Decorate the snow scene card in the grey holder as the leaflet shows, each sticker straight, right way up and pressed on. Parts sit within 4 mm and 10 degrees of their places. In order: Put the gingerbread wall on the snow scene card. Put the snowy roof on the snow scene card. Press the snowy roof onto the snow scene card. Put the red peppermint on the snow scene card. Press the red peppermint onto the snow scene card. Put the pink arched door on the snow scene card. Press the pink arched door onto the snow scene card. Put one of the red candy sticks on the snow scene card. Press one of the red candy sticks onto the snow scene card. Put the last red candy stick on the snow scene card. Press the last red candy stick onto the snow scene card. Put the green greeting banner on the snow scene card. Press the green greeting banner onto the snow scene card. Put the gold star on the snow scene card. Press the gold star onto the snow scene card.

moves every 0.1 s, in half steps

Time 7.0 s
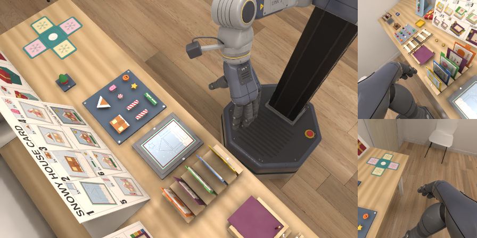C565 R482664441474589462444518581096t515488623i521606624m504606625r487607622l472604602e522639510 L522666340479598505451485586096t515512623i521394624m504394625r487393622l472396602e572640413

R504498500 L504498500
Rm500498500
Ri498500500m500481499r500489501l500498501
Ri496500500m500456485r500458494l502476507 L502500501
R502498501i495500500m502445462r502437467l506446496
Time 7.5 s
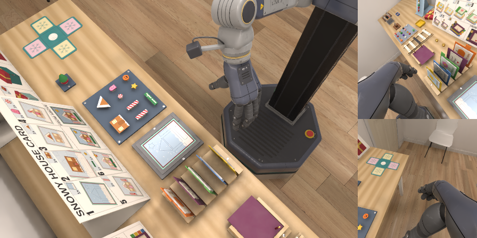C565 R482663441474589462444519581092t515488623i519606624m504584623r487590622l472598605e522639510 L522666340479598505451485586096t515512623i521394624m504394625r487393622l472396602e572640413

Rm502459456r503449447l507439468
Ri498500500m502482469r502476456l505461455
Rl501489465
Rm500499494r500500496l500501484
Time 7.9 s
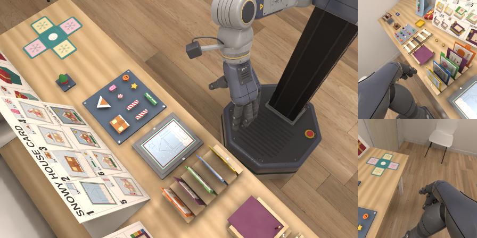C565 R482663441474589462444518581071t515488623i516604624m506544580r490539572l479538570e522639510 L522666340479598505451485586096t515512623i521394624m504394625r487393622l472396602e572640413

Rt500501500i500499500m500500495r500501496
R499500491499490502500t500509501i500491501r500501496l501500497 L504498495
R493500480496476505500t500513501i500488501 L507498488500496500500
R484508465494468504500t500515501i500485501 L512496475500492500500
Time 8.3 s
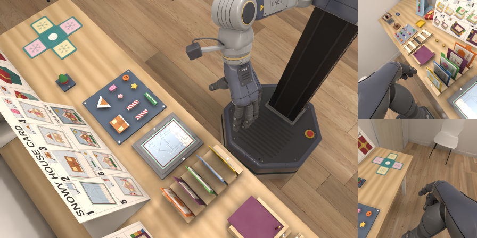C565 R481664439476588459437519576059t515496624i516597625m506544574r490540567l479539560e523641510 L522666339479598505450485585096t515512623i521394624m504394625r487393622l472396602e572640412

R477518450494466504500t500513500i500486500l500500499 L516494461500490500500
R473524439495466507500t500513500i500487500e482532486 L520494450500488500500
R470528436495466507500t500514500i500488500e482532486 L525496439500486500500
R471530439493466506500t500513500i500488500e486536486 L532494431499482502500
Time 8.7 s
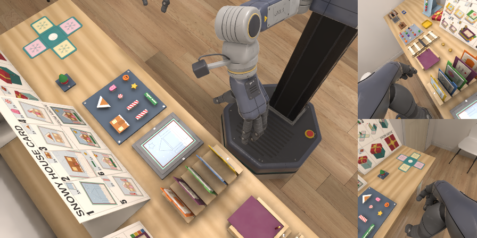C565 R475669427485586451419519556034t515512624i516580625m506544574r490540566l479539560e519648508 L526665329479598503442485580096t515512623i521394624m504394625r487393622l472396602e568639405

R472530441493466506500t500510500i500495500e490538487 L538492427499480502500
R473532439493466506500t500502500i500495500e487538484 L543490425500478500500
R471534439493466506500t500502500e486540481 L546492424500478500500
R469536438495466507500t500499500i500498500e484536481 L547492426500480500500
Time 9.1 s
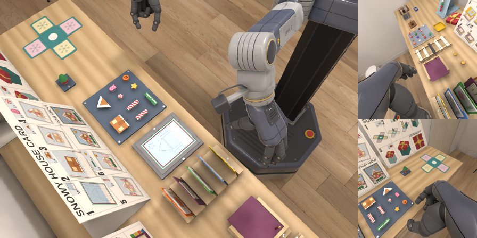C565 R469676413496583444407518532023t515520624i516572625m506544574r490540566l479539560e516656504 L534663312478598500430485570096t515512623i521394624m504394625r487393622l472396602e564637395

R469538438495466507500t500506499i500494499m500500499r500500498l500500499e482532475 L550492430500480500500
R471538439493466506500t500502500i500498500m501500500r500501500l501500500e483534474 L550492434500480500500
R471538439493466506500t500506499i500494499m500500499r500500499l500500499e482532471 L550492440500480500500
R471540439493466506500t500499500i499502500m500500501r500500501l500500501e479526468 L546494450498484499500
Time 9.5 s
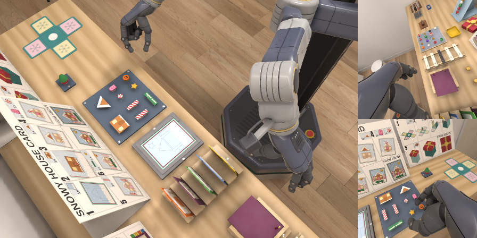C565 R463684401507581442402515510018t515524624i516569625m506544574r490540565l479539559e512663498 L543662299478598497421484560096t515512623i521394624m504394625r487393622l472396602e562636383

R471542439493466506500e478524465 L541496458498486499500
R469544438493466506500e475524462 L532496470500490500500
R469544438493466506500e472522456 L523496481499494502500
R469544438493466506500e470520451 L513498490499496502500
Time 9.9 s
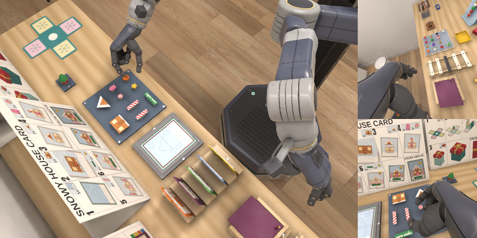C565 R456694387519579442402511483019t515523624i515570625m506544574r490540566l478539560e506668490 L551661290479598495416485552096t515512623i521394624m504394625r487393622l472396602e561635378

R469544438493466506500e469518444 L506498496
R470548436493466506500e469522438
R470550436493466506500
R473548439495468507500
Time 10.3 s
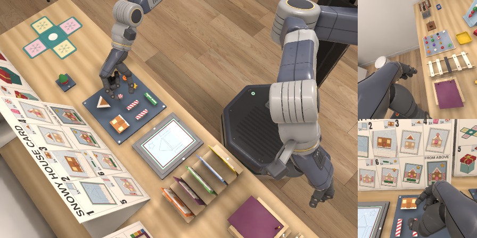C565 R449706371533577446411506454019t515523624i515571625m506544574r490540566l478539560e500672476 L552661289479598494416484551096t515512623i521394624m504394625r487393622l472396602e561635377

R473546444495468507500
R478542452494470504500
R485536464494476504500
R492524477497484503500
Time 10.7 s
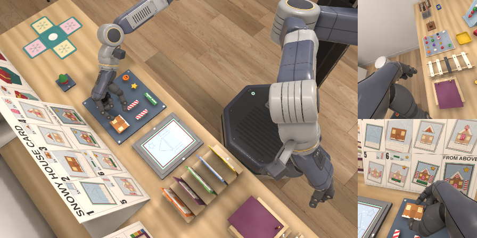C565 R444715361542577451424501435019t515523624i515571625m506544574r490540566l478539560e496676460 L552661289479598494416484551096t515512623i521394624m504394625r487393622l472396602e561635377

R499508491
R503498499499500502500
hold
hold
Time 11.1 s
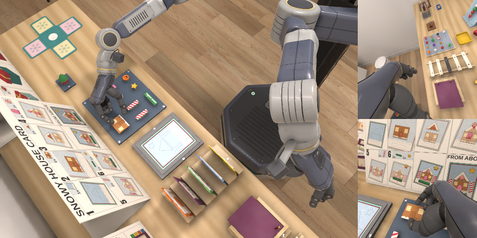C565 R443717360543577452426500433019t515523624i515571625m506544574r490540566l478539560e496677458 L552661290479598494416484551096t515512623i521394624m504394625r487393622l472396602e561635377

hold
L504500500
R504496500
L506498500
hold
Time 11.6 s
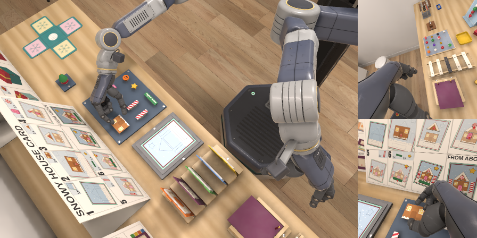C565 R443717360543577452425500433019t515523624i515571625m506544574r490540566l478539560e496677458 L552661290479598495416484551096t515512623i521394624m504394625r487393622l472396602e561635377

hold
R503500499
R501508492
R500516483
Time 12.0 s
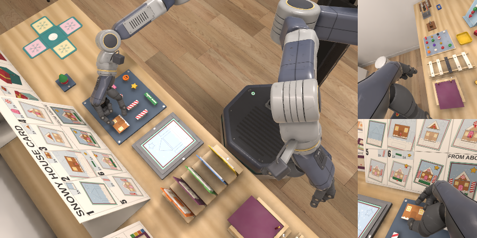C565 R443718359543577452425500433019t515523624i515571625m506544574r490540566l478539560e496677457 L552661290479598494416484551096t515512623i521394624m504394625r487393622l472396602e561635377

R502518486
R502516494
R502510501
R504504500
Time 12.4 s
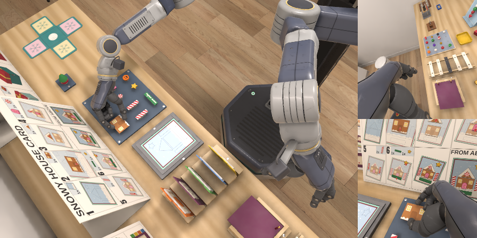C565 R443721357543577452425500433019t515523624i515571625m506544574r490540566l478539560e496678454 L552661289479598494416484551096t515512623i521394624m504394625r487393622l472396602e561635377

hold
hold
Rt500503500i500497500
Rt500504500
Ri500497500
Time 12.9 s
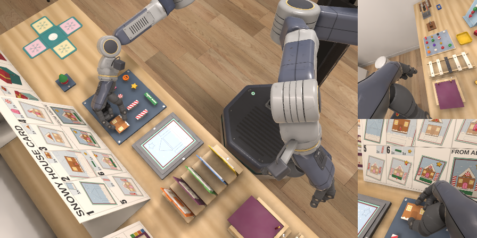C565 R443722357543577452425500433018t515524624i515570625m506544574r490540566l478539560e496678454 L552661289479598494416484551096t515512623i521394624m504394625r487393622l472396602e561635377

Rt500503500i500496500
Rt500503500
Ri500496500
Rt499500500i500499500
Rt500504499i501495499m500500499r500500499l501500499
Rt500508498i501491498m500500497r500500497l501500497
Rt500511497i501489497
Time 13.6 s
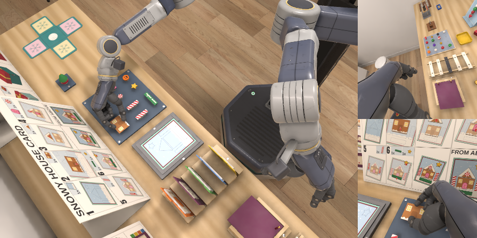C565 R443721357543577452425500433013t516527624i516567625m506544574r490540566l479539559e496678454 L552661289479598494416484551096t515512623i521394624m504394625r487393622l472396602e561635377

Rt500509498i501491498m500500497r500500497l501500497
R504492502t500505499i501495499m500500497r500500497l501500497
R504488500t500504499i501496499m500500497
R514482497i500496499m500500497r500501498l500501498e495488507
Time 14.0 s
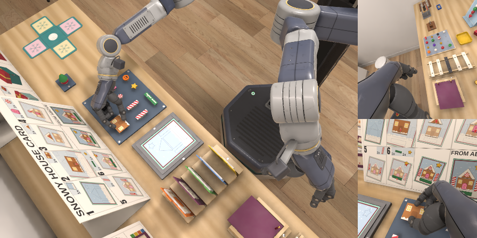C565 R443720357543577452425500433013t515527624i516567626m506544569r490540561l479539555e496678455 L552661289479598494416484551096t515512623i521394624m504394625r487393622l472396602e561635377

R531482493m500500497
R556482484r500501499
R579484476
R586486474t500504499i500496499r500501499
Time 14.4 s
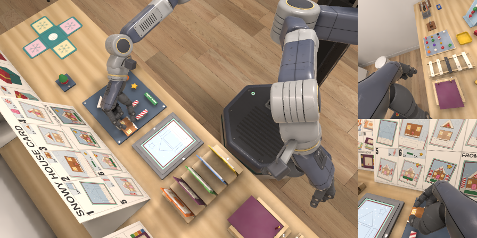C565 R454717354543577452425500433008t516530623i516563625m506544566r490541560l479540554e497678460 L552661290479598495416484551096t515512623i521394624m504394625r487393622l472396602e561635377

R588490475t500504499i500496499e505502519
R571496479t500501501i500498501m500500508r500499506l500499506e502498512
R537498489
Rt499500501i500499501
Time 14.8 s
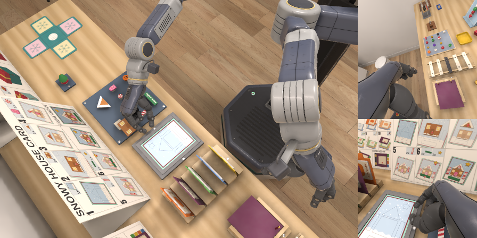C565 R468716350542577452425500434005t516532624i516561625m507543572r490540564l479539558e498679464 L552661289479598494416484551096t515512623i521394624m504394625r487393622l472396602e561635377

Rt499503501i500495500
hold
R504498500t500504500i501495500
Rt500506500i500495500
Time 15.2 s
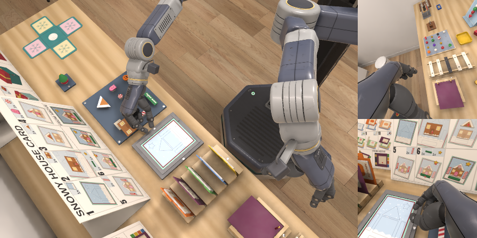C565 R468716350543577452425500433001t515534625i516557626m507544574r490540566l479539560e498679464 L552661290479598494416484551096t515512623i521394624m504394625r487393622l472396602e561635377

Ri500495500
R502494501t500492500i499510500
R502486501t500484500i499517500
R498482506
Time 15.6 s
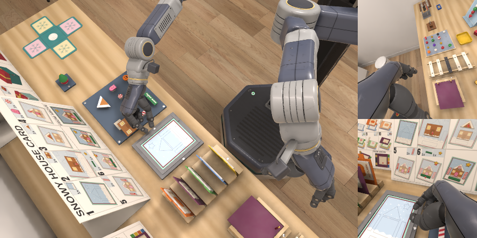C565 R468715350543577452425500433006t515531625i516562626m506544574r490540566l479539560e498678464 L552661289479598494416484551096t515512623i521394624m504394625r487393622l472396602e561635377

R490482515
R483488521
R485498522
R490504515
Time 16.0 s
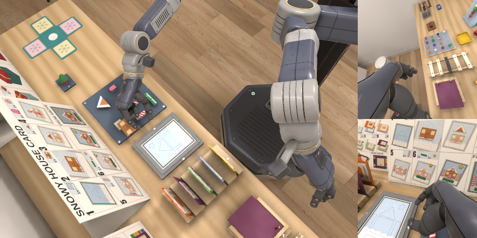C565 R464713354543577452425500433019t515523625i515571626m507544574r490540566l479539560e499678466 L552661290479598494416484551096t515512623i521394624m504394625r487393622l472396602e561635377

hold
R502500501
hold
hold
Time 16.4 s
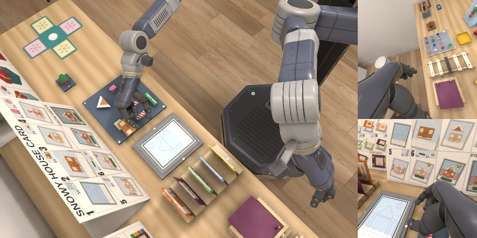C565 R464714354543577452425500433019t515523625i515571626m507544574r490540566l479539560e499678466 L552661289479598495416484551096t515512623i521394624m504394625r487393622l472396602e561635377

R461496512
R419496523e482484475
R407508527
R419518525
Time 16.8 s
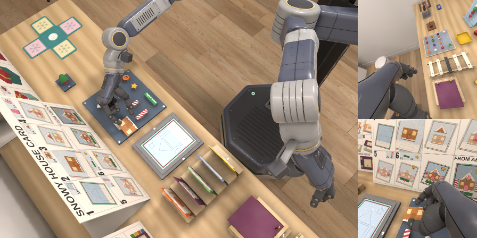C565 R447715359543576452426500433019t515523625i515571626m507544574r490540566l479539560e496676461 L552661290479598494416484551096t515512623i521394624m504394625r487393622l472396602e561635377

R453514515
hold
hold
hold
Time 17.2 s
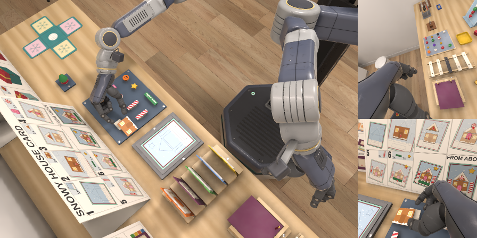C565 R443716360543577452426500433020t515523625i515571626m507544574r490540566l479539560e495676458 L552661289479598494416484551096t515512623i521394624m504394625r487393622l472396602e561635377

R510494497509500510500
R518490492520500519500
R529490488524498521500e485462511
R536494486522498520500e484462507
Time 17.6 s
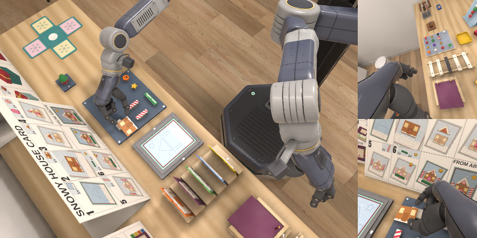C565 R447716359533587464426500433020t515523625i515571626m507544574r490540566l479539560e494671460 L552661289479598494416484551096t515512623i521394624m504394625r487393622l472396602e561635377

R531502489518500518500e487470501
R523506492514500514500
R512504496508500507500
hold
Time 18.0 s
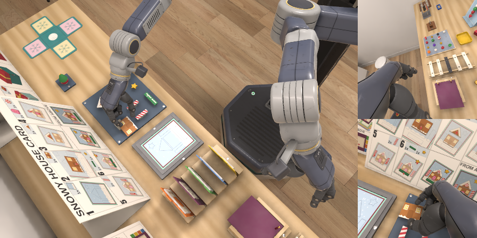C565 R450717358525592471426499433020t515523625i515571626m507544574r490540566l479539560e492667461 L552661289479598494416484551096t515512623i521394624m504394625r487393622l472396602e561635377

hold
hold
R505506489
R504516480503498499500
R504520484
